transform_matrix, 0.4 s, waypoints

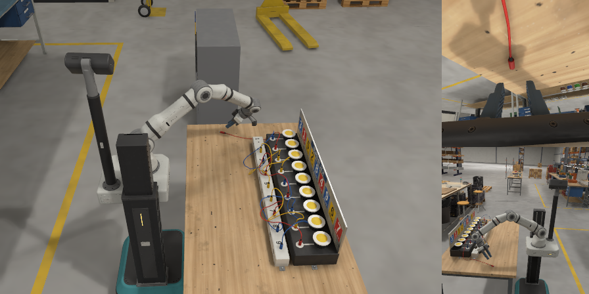R 401 -478 84, 27 60 -76, -91 41 0, 32. Base. Camera -1602 -300 1480, 79 -5 -62, -5 -100 1
matrix: -0.312 -0.911 0.269 0.401 -0.688 0.412 0.597 -0.478 -0.655 0.001 -0.756 0.084; gripper: 0.032
base: 0.000 0.000 0.000

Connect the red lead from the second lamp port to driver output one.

matrix: -0.303 -0.907 0.294 0.422 -0.645 0.422 0.637 -0.447 -0.702 0.004 -0.712 0.015
